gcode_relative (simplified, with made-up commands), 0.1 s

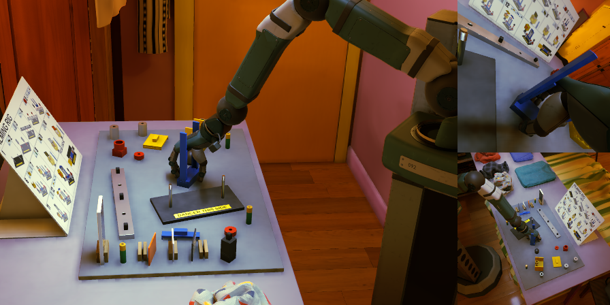R 165 -602 30, -5 -1 -100, 22 -97 0, 47, tips 15 16 124, 23 78 126, 6 77 125. Base. Camera 1346 347 885, -73 -51 -46, -59 81 4

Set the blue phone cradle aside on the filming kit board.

G91 G1 X0.0 Y0.0 Z0.0 A0.0 B0.0 C0.0 S46.0
M100 (thumb) -0.1 2.7 0.0
M100 (index) 0.0 -2.6 0.0
M100 (middle) 0.0 -2.2 0.7
